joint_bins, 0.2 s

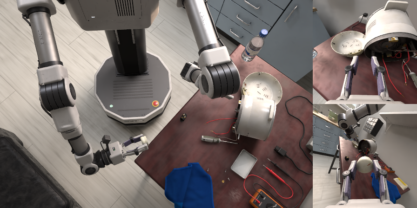R joints 80 -11 46 82 -93 1, 557 76 154, -32 95 0, 80 27 54, 43. L joints 93 11 129 52 84 33, 344 474 109, 27 85 -45, 96 -29 2, 35. Torso joints 731. Camera 736 115 1139, -32 3 -95, 6 100 1

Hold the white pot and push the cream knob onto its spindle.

128 128 127 126 128 139 88 128 129 128 127 129 128 94 128
